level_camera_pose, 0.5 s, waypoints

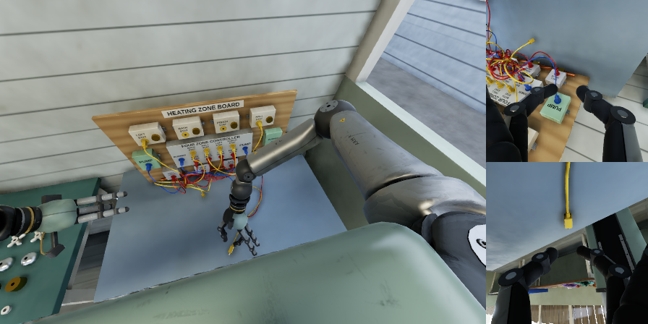R -47 694 133, -19 81 -55, 93 -3 -36, 24, tips 0 -21 145, 23 103 129, 0 21 147, -23 102 129. L -443 504 186, 27 84 47, -93 36 -11, 25, tips 0 22 145, 23 -103 129, 0 -20 147, -23 -103 129. Base. Camera 775, 0 80 60, 100 0 0
R488674283481581445593497464024t500500500i500500500m500500500r500500500 L389626297527584547407536489025t500500500i500500500m500500500r500500500 B500500500

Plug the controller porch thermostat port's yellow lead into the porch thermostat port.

R489685280486581444596498473025m500500499r500501500 Lm500499500
